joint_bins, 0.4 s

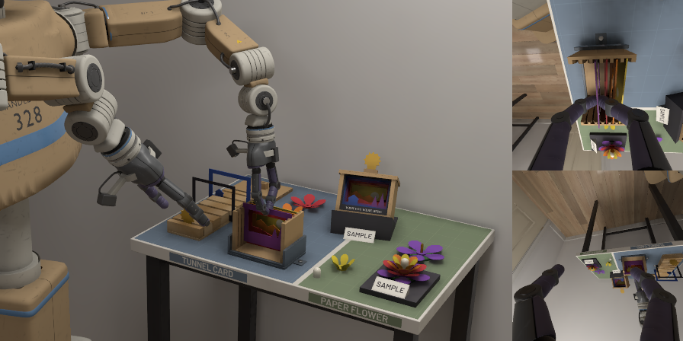R joints 117 45 -112 133 -46 -15 33, 404 -143 266, 46 44 -77, -77 64 -9, 102, tips 0 -60 146, 0 59 147. L joints 98 34 -117 86 -58 5 35, 470 275 112, 13 -10 -99, 32 95 -5, 0, tips 0 7 145, 0 -6 147. Torso joints 608. Base. Camera 784 -1397 807, -19 92 -34, 98 21 3

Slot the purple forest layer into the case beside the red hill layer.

128 128 128 128 128 128 128 207 128 128 128 128 128 128 136 132 130 135 121 131 130 28 128 139 130 128 116 130 128 128 128 128
